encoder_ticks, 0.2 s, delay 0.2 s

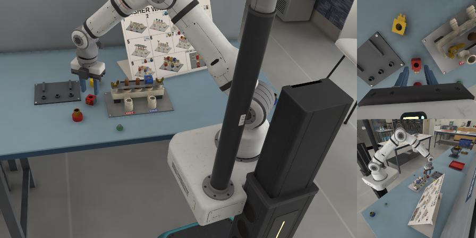R joints -40 43 92 -1 45 79, 510 382 61, 1 0 -100, -61 -79 0, 40. Torso joints 526. Base. Camera -607 564 893, 68 -34 -65, -38 -92 9
1587,2541,3093,2042,2556,2942,40,526,0,0,2048

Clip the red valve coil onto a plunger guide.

1590,2549,3095,2046,2545,2955,40,526,0,0,2048
